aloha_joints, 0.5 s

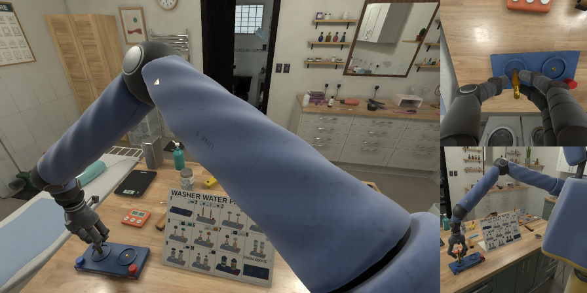R joints 111 -21 -134 79 -41 28 -47, 717 321 109, 0 0 -100, -48 -88 0, 17, tips 0 -21 176, 15 19 178, -15 19 178. Torso joints 821. Base. Camera 144 -21 801, 83 -22 -51, -25 -97 0
[1.934, -0.366, -2.344, 1.376, -0.716, 0.482, -0.814, 0.11, 0.000, -0.021, 0.176, 0.015, 0.019, 0.178, -0.015, 0.019, 0.178, 0.821, 0.000, 0.000, 0.000]

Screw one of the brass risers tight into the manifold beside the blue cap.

[1.933, -0.365, -2.342, 1.381, -0.713, 0.479, -1.636, 0.12, 0.000, -0.021, 0.177, 0.015, 0.020, 0.178, -0.015, 0.020, 0.178, 0.822, 0.000, 0.000, 0.000]
